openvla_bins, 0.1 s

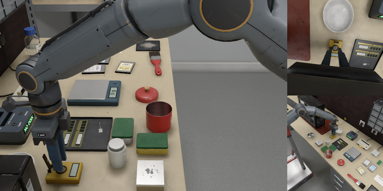R -225 177 789, 0 83 56, 2 -56 83, 26. Camera 639, -1 -83 -56

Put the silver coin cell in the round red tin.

128 128 128 128 128 128 51
